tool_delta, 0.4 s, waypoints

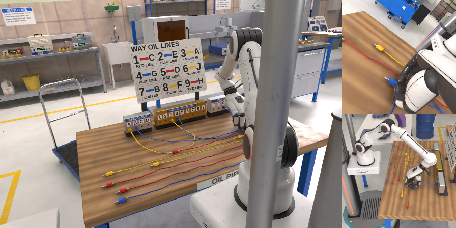R 333 589 1076, 4 100 2, 40 0 -92, 0, tips 25 54 155, 26 78 157, 9 62 105, -14 57 94, -30 56 85. Base. Camera 590, -3 41 91, 100 6 0

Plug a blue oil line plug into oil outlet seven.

R499500499t501505497i501494497m500499495r500500496l501500496 B500500500
